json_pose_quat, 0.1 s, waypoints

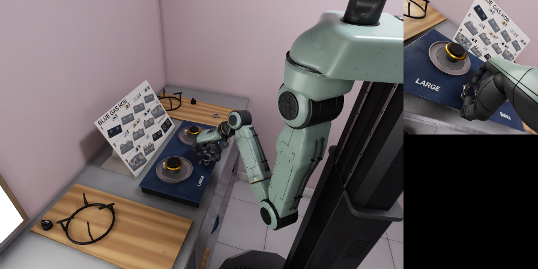R 349 -266 98, 0 -1 -100, 94 -34 1, 23, tips 23 27 129, 22 84 131, 8 54 76, -13 51 67. Base. Camera 255 570 865, 11 -79 -61, -99 -15 1
{"arm": {"position": [0.349, -0.266, 0.098], "rotation": [0.004, 0.818, 0.575, -0.001], "gripper": 0.023, "thumb": [0.023, 0.027, 0.129], "index": [0.022, 0.084, 0.131], "middle": [0.008, 0.054, 0.076], "ring": [-0.013, 0.051, 0.067]}, "base": [0.000, 0.000, 0.000]}

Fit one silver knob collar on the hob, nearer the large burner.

{"arm": {"position": [0.347, -0.266, 0.090], "gripper": 0.008, "thumb": [0.023, 0.034, 0.127], "index": [0.024, 0.076, 0.128], "middle": [0.008, 0.053, 0.076], "ring": [-0.013, 0.051, 0.068]}}
